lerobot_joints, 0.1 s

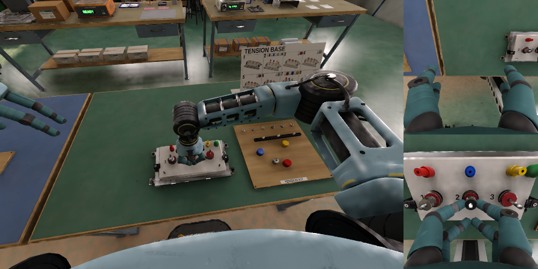R joints 88 19 -101 108 -95 79 -1, 370 -2 75, 0 0 -100, 1 -100 0, 15, tips 19 -15 130, 19 15 131, -19 8 128, -19 -7 128. L joints 106 80 -77 113 -75 115 -53, 378 362 310, 0 0 -100, 0 -100 0, 112, tips 19 66 131, 19 -66 131, -19 -66 131, -19 66 131. Torso joints 689. Base. Camera 125 -8 570, 57 -8 -82, -13 -99 0
{"right_j1.pos": 88.4, "right_j2.pos": 19.3, "right_j3.pos": -101.4, "right_j4.pos": 108.3, "right_j5.pos": -95.3, "right_j6.pos": 79.2, "right_j7.pos": -0.8, "right_grip.pos": 13, "right_thumb_x.pos": 18.6, "right_thumb_y.pos": -15.2, "right_thumb_z.pos": 130.2, "right_index_x.pos": 18.6, "right_index_y.pos": 15.5, "right_index_z.pos": 130.6, "right_middle_x.pos": -18.6, "right_middle_y.pos": 8.0, "right_middle_z.pos": 127.9, "right_ring_x.pos": -18.6, "right_ring_y.pos": -7.2, "right_ring_z.pos": 127.8, "left_j1.pos": 106.3, "left_j2.pos": 79.8, "left_j3.pos": -77.2, "left_j4.pos": 112.8, "left_j5.pos": -75.2, "left_j6.pos": 115.2, "left_j7.pos": -53.4, "left_grip.pos": 100, "left_thumb_x.pos": 18.6, "left_thumb_y.pos": 66.1, "left_thumb_z.pos": 131.0, "left_index_x.pos": 18.6, "left_index_y.pos": -66.1, "left_index_z.pos": 131.0, "left_middle_x.pos": -18.6, "left_middle_y.pos": -66.1, "left_middle_z.pos": 131.0, "left_ring_x.pos": -18.6, "left_ring_y.pos": 66.1, "left_ring_z.pos": 131.0, "t1.pos": 688.6, "forward.pos": 0.0, "left.pos": 0.0, "turn_left.pos": 0.0}

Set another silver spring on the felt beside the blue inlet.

{"right_j1.pos": 88.6, "right_j2.pos": 19.4, "right_j3.pos": -101.2, "right_j4.pos": 108.4, "right_j5.pos": -95.0, "right_j6.pos": 79.4, "right_j7.pos": -0.8, "right_grip.pos": 0, "right_thumb_x.pos": 18.6, "right_thumb_y.pos": -12.7, "right_thumb_z.pos": 129.7, "right_index_x.pos": 18.6, "right_index_y.pos": 11.0, "right_index_z.pos": 129.1, "right_middle_x.pos": -18.6, "right_middle_y.pos": 7.0, "right_middle_z.pos": 127.9, "right_ring_x.pos": -18.6, "right_ring_y.pos": -7.0, "right_ring_z.pos": 127.5, "left_j1.pos": 106.3, "left_j2.pos": 79.8, "left_j3.pos": -77.2, "left_j4.pos": 112.8, "left_j5.pos": -75.2, "left_j6.pos": 115.2, "left_j7.pos": -53.4, "left_grip.pos": 100, "left_thumb_x.pos": 18.6, "left_thumb_y.pos": 66.1, "left_thumb_z.pos": 131.0, "left_index_x.pos": 18.6, "left_index_y.pos": -66.1, "left_index_z.pos": 131.0, "left_middle_x.pos": -18.6, "left_middle_y.pos": -66.1, "left_middle_z.pos": 131.0, "left_ring_x.pos": -18.6, "left_ring_y.pos": 66.2, "left_ring_z.pos": 131.0, "t1.pos": 688.6, "forward.pos": -0.1, "left.pos": -0.2, "turn_left.pos": 0.0}
